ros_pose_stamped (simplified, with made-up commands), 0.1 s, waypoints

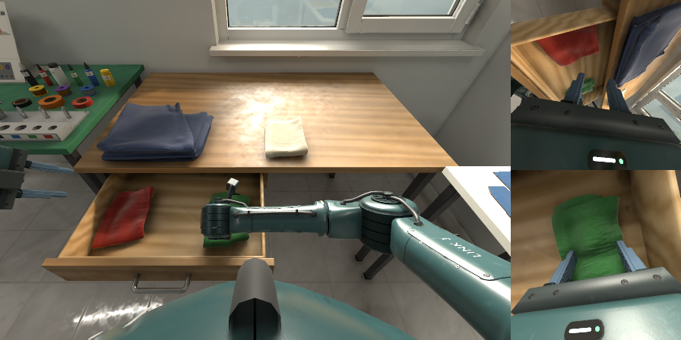R 450 73 673, 53 0 -85, -1 -100 0, 74. L 430 424 861, 51 -41 -76, 77 -18 62, 41. Base. Head 0 46. Camera 110 0 1228, 70 0 -72, 0 -100 0
right_pose: {position: {x: 0.4502, y: 0.0725, z: 0.6733}, orientation: {x: -0.962, y: 0.006, z: -0.273, w: 0.001}}
right_gripper: {position: 0.0738}
left_pose: {position: {x: 0.4298, y: 0.4241, z: 0.8614}, orientation: {x: 0.764, y: 0.543, z: 0.092, w: 0.337}}
left_gripper: {position: 0.0407}
base: {forward: 0.0000, left: 0.0000, turn_left: 0.000}
head: {pan: -0.001, tilt: 0.799}

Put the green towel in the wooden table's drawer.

right_pose: {position: {x: 0.4512, y: 0.0725, z: 0.7034}, orientation: {x: -0.962, y: -0.001, z: -0.272, w: 0.001}}
right_gripper: {position: 0.0749}
left_pose: {position: {x: 0.4302, y: 0.4241, z: 0.8611}, orientation: {x: 0.766, y: 0.539, z: 0.091, w: 0.338}}
base: {forward: -0.0003, left: -0.0002, turn_left: 0.000}
head: {pan: -0.001, tilt: 0.789}
